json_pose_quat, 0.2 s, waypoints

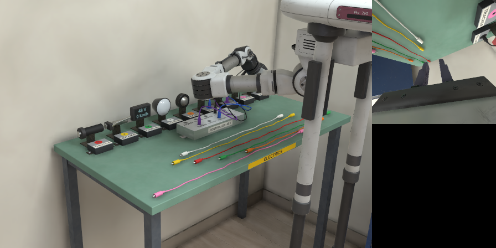R 640 -311 149, -12 -68 -73, 96 -26 9, 26. Base. Camera -553 1283 732, 68 -63 -37, -67 -74 1
{"arm": {"position": [0.640, -0.311, 0.149], "rotation": [0.255, 0.749, 0.551, -0.266], "gripper": 0.026}, "base": [0.000, 0.000, 0.000]}

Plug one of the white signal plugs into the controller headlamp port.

{"arm": {"position": [0.620, -0.306, 0.104], "rotation": [0.332, 0.649, 0.603, -0.323]}}
